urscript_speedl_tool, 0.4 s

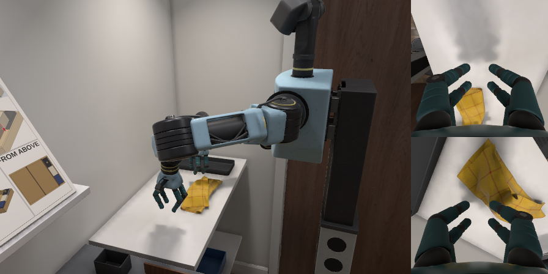R -52 606 1170, -15 99 4, 37 10 -93, 32, tips 18 -24 131, 19 24 131, -19 24 131, -19 -24 132. L -140 602 894, -7 100 2, -94 -7 35, 31, tips 18 23 131, 19 -24 131, -19 -23 131, -19 23 131. Base. Camera 702, -1 37 93, 100 3 0

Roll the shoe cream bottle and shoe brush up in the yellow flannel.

speedl(in_tool([0.071, 0.112, -0.018, 0.04, -0.06, 0.94]), a=5) # right
rq_move(178) # right
set_thumb([0.000, 0.000, 0.000]) # right
set_index([0.000, 0.000, 0.000]) # right
set_middle([0.000, 0.000, 0.000]) # right
set_ring([0.000, 0.000, 0.000]) # right
speedl(in_tool([0.000, 0.000, 0.000, 0.00, 0.00, 0.00]), a=5) # left
rq_move(185) # left
set_thumb([0.000, 0.000, 0.000]) # left
set_index([0.000, 0.000, 0.000]) # left
set_middle([0.000, 0.000, 0.000]) # left
set_ring([0.000, 0.000, 0.000]) # left
set_base([0.000, 0.000, 0.000])
